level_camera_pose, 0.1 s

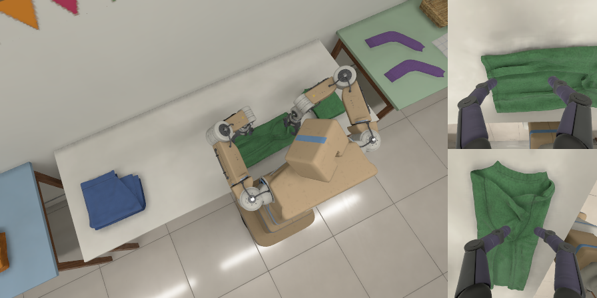R 346 1411 607, 0 100 0, 58 0 -81, 41, tips 0 -29 146, 0 28 147. L 73 1421 563, 0 100 0, 90 0 44, 90, tips 0 54 146, 0 -53 147. Base. Camera 1512, -2 94 33, 100 2 0
R587853402500600500558500419041t500500500i500500500 L518855391500600500590500544090t500500500i500500500 B500500500

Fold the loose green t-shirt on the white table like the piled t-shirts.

B498500500
